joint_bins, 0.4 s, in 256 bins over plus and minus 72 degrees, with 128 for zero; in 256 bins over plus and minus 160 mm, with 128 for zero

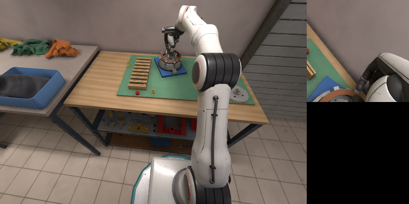R joints -6 36 58 -2 53 -33, 848 133 861, 7 2 -100, 94 33 7, 3, tips 24 48 155, 26 82 157, 9 62 98, -14 58 87, -31 57 79. Torso joints 253. Base. Head 5 52. Camera 18 164 1313, 62 6 -78, 9 -100 0

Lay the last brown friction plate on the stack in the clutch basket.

128 128 130 129 126 128 0 128 128 128 128 128 128 128 128 128 128 128 128 128 128 128 128 128 128 128 128 128
